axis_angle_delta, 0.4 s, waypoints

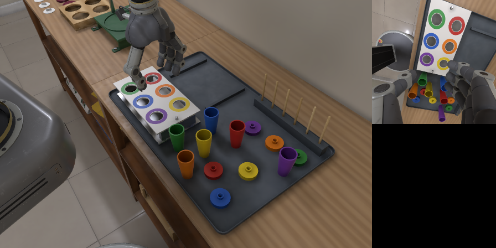R 486 85 201, 4 0 -100, 100 -6 4, 72, tips 0 -55 176, 30 40 178, 0 40 178, -30 39 178. Camera 50 -412 690, 50 47 -73, 63 -77 -6

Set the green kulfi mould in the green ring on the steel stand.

position: -1.3 -2.5 -1.6; rotation: -0.01 -0.12 0.99 7.2; gripper: 5.8; thumb: 0.0 0.8 0.0; index: 0.0 -0.3 0.0; middle: 0.0 -0.3 0.0; ring: 0.0 -0.3 0.0
